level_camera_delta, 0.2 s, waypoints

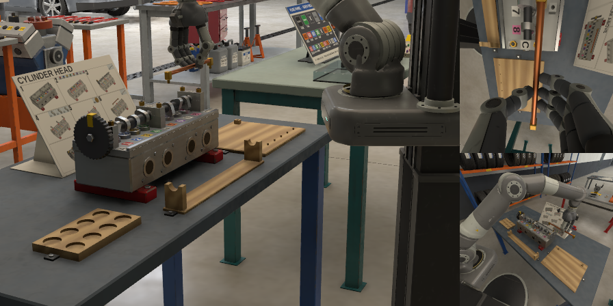R -111 352 2140, 9 99 -4, -88 10 46, 6, tips 0 -17 176, 30 13 178, 0 12 178, -30 12 178. Base. Camera 614, 0 29 96, 100 1 0

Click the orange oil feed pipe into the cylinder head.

R465503445499500500494t500519492i500490496m500490496r500489496 B500500500
